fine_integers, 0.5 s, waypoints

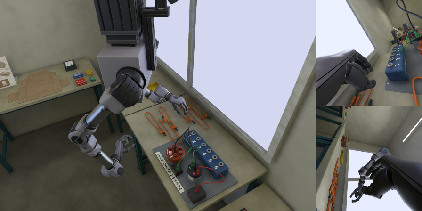R -69 -18 955, 70 70 -18, -53 67 52, 29, tips 15 25 124, 22 69 125, 5 69 125, -11 40 66, -27 37 60. L 238 256 974, 44 -28 -86, -81 28 -51, 24, tips 15 -27 124, 22 -67 125, 5 -66 125, -11 -40 66, -27 -37 59. Base. Camera 292 -868 1983, -15 75 -64, 99 15 -6
-6892,-1794,95478,-2135,18433,9606,2922,1538,2469,12430,2243,6879,12511,500,6903,12517,-1131,4015,6610,-2699,3737,5969,23814,25614,97403,-16053,23433,-7319,2400,1482,-2735,12428,2222,-6657,12529,500,-6614,12534,-1130,-4009,6610,-2699,-3734,5918,0,0,0

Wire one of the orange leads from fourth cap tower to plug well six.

-6870,-1777,95479,-2125,18431,9598,2924,1545,2447,12432,2266,6818,12515,500,6909,12514,-1169,4036,6546,-2733,3799,5940,23791,25671,97425,-16049,23446,-7328,2433,1474,-2737,12428,2223,-6679,12497,500,-6609,12537,-1146,-3937,6591,-2737,-3765,5861,-6111,9729,-2802
